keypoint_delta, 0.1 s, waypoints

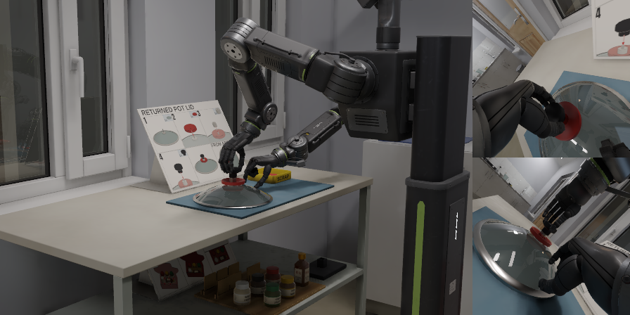R 48 451 2047, -48 85 -22, -77 -53 -35, 19, tips 13 17 104, 13 62 105, 5 36 62, -8 34 55, -18 32 50. L -10 390 1973, 0 100 0, 88 0 48, 35, tips 13 -16 104, 18 -63 105, 3 -64 105, -11 -58 102, -23 -60 92. Base. Camera 494, 0 18 98, 100 0 0

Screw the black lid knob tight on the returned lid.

R499501500505502501498498498t499498500m500500499r500500499l500500500 L501501501493499467510499531t500481496i499511498m500506499r500499500l500501500 B500500500
